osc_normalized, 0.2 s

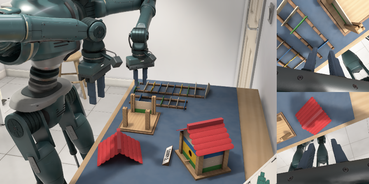R 356 -211 1079, 0 0 -100, 0 -100 0, 40. L 329 193 954, 1 0 -100, -71 -70 -1, 27. Base. Camera 813 -945 1513, -36 82 -44, 92 39 -1

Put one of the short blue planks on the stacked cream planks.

[0.000, 0.000, 0.000, 0.000, 0.000, 0.000, 0.28, -0.026, 0.044, -0.051, 0.012, 0.006, -0.228, 0.51, 0.000, 0.000, 0.000]
